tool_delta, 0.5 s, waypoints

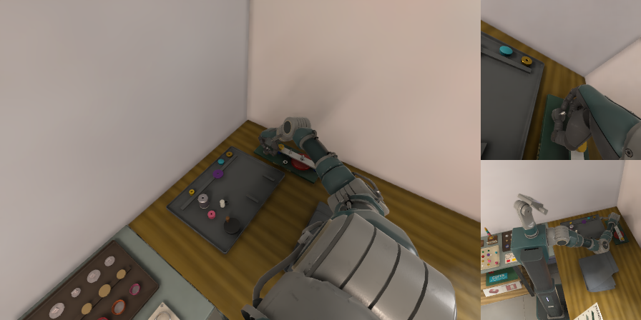R 114 660 642, 0 100 2, -58 -1 82, 12, tips 17 28 107, 17 65 108, 6 44 69, -10 41 61, -22 40 55. Base. Head -46 48. Camera 683, 0 75 67, 100 0 0

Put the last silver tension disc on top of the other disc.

R500500506500500500501t500499500i500501500m500500500r500500500l500500499 B500500500
